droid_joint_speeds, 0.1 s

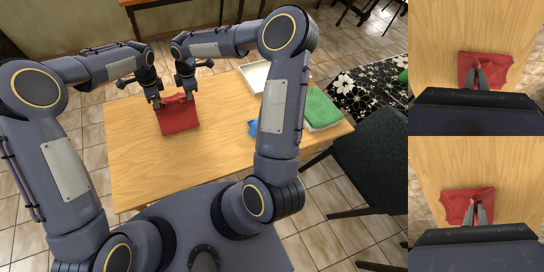R joints 1 45 20 84 -38 64 -56, 534 -131 145, 0 0 -100, -100 0 0, 8. L joints -19 53 9 74 -28 65 -50, 536 4 146, -1 0 -100, 100 0 -1, 8. Torso joints 510. Base. Camera 36 -22 725, 45 -16 -88, -33 -94 0

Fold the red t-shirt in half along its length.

[0.00, 0.28, -0.05, -0.35, -0.04, 0.03, -0.12, 0.94, 0.07, 0.29, -0.02, -0.38, -0.02, 0.04, -0.14, 0.95, 0.000, 0.000, 0.000, 0.00]
